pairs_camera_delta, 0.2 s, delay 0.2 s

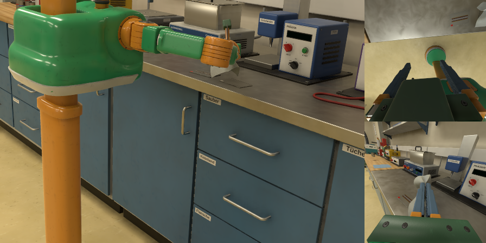R 146 -257 1602, 5 -28 96, 100 5 -4, 3. L -140 -437 1687, -6 94 33, 66 28 -69, 80. Camera 1265, 6 -94 -34

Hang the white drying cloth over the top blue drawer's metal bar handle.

R: position x=-4 y=+53 z=-85 rotation rx=+5.8 ry=+8.7 rz=+1.7 grip=+2 | L: position x=+0 y=+0 z=+0 rotation rx=+0.2 ry=+0.0 rz=+0.0
